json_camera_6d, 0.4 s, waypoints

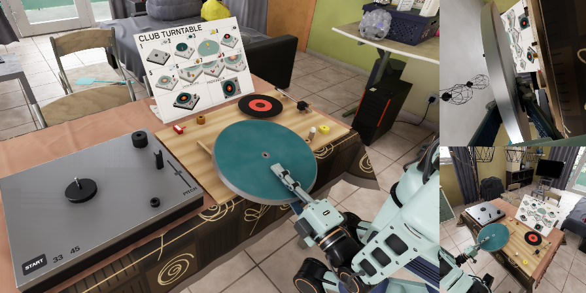R 150 72 724, -50 -69 53, -14 66 74, 16. Base. Camera 583, 2 -78 -63
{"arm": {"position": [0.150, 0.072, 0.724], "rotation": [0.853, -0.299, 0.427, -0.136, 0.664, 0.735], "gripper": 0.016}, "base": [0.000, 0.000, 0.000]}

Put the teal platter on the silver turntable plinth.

{"arm": {"position": [0.151, 0.049, 0.705], "rotation": [0.855, -0.293, 0.428, -0.141, 0.664, 0.735], "gripper": 0.000}, "base": [0.000, 0.000, 0.000]}
